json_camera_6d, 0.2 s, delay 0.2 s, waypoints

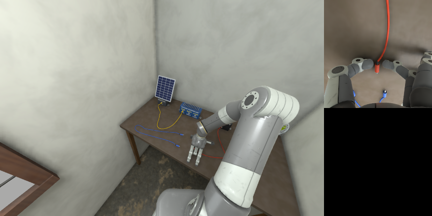R 273 333 876, 0 76 65, -42 59 -69, 22, tips 0 -24 158, 30 122 159, 0 22 160, -30 124 157. Base. Camera 1771, 0 -76 -65
{"arm": {"position": [0.273, 0.333, 0.876], "rotation": [0.907, 0.271, -0.321, -0.420, 0.590, -0.690], "gripper": 0.022, "thumb": [0.000, -0.024, 0.158], "index": [0.030, 0.122, 0.159], "middle": [0.000, 0.022, 0.160], "ring": [-0.030, 0.124, 0.157]}, "base": [0.000, 0.000, 0.000]}

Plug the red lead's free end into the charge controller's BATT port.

{"arm": {"position": [0.273, 0.336, 0.879], "rotation": [0.907, 0.271, -0.321, -0.420, 0.591, -0.689], "gripper": 0.010, "thumb": [0.000, -0.019, 0.158], "index": [0.030, 0.124, 0.158], "middle": [0.000, 0.014, 0.160], "ring": [-0.030, 0.124, 0.157]}, "base": [0.000, 0.000, 0.000]}
